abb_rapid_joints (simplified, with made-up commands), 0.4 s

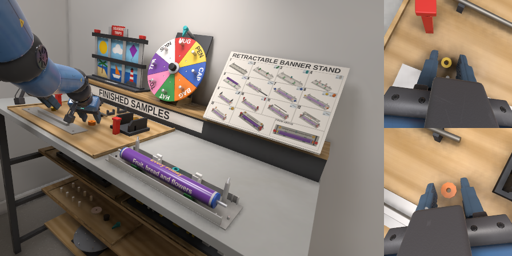R joints -42 39 41 -6 -40 9, 620 249 955, 53 39 -75, 59 -81 0, 42. L joints 32 13 84 13 -58 -20, 593 481 955, 64 17 -75, 25 -97 0, 34. Torso joints 805. Base. Camera 106 -504 1258, 82 47 -32, 54 -83 15
T_ROB_R: MoveAbsJ [-41.9,39.4,41.2,-6.2,-39.7,9.3], v10, fine, tool0;
T_ROB_R: g_MoveTo 42.1;
T_ROB_L: MoveAbsJ [31.6,12.7,84.1,13.1,-57.7,-19.9], v10, fine, tool0;
T_ROB_L: g_MoveTo 33.5;
Set_torso [805.0];
Set_base [0.0,0.0,0.0];

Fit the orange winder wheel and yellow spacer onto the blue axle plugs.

T_ROB_R: MoveAbsJ [-41.9,40.1,38.4,-6.5,-37.6,9.7], v30, fine, tool0;
T_ROB_R: g_MoveTo 38.1;
T_ROB_L: MoveAbsJ [31.6,12.8,82.5,13.3,-56.2,-20.3], v30, fine, tool0;
T_ROB_L: g_MoveTo 29.5;
Set_base [0.1,0.1,0.0];
